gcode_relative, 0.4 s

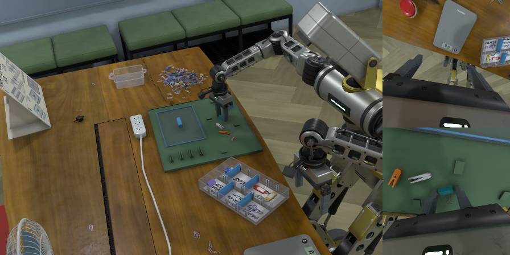R 298 -548 21, -1 0 -100, 18 -98 0, 43. L 397 282 280, 0 0 -100, 0 -100 0, 110. Base. Camera 979 1120 1238, -25 -78 -57, -92 37 -10

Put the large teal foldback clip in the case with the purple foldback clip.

T1 G91 G1 X0.3 Y-0.1 Z-0.4 A0.0 B0.0 C0.0 S0.2
